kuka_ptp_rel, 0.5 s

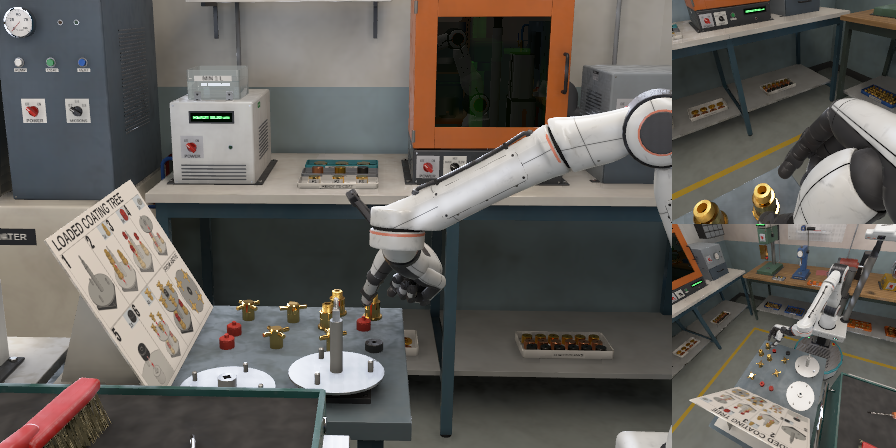R joints 14 15 106 -80 79 141, 573 -338 57, 42 -44 -79, -72 -70 1, 26, tips 21 33 177, 21 99 178, 9 62 105, -14 57 94, -30 55 84. Torso joints 383. Base. Camera 567 1136 588, 6 -96 -26, -100 -6 0

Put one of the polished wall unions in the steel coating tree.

PTP_REL {A1 1.26, A2 4.07, A3 -1.73, A4 -0.39, A5 -2.66, A6 2.51}
GRIP(26.4)
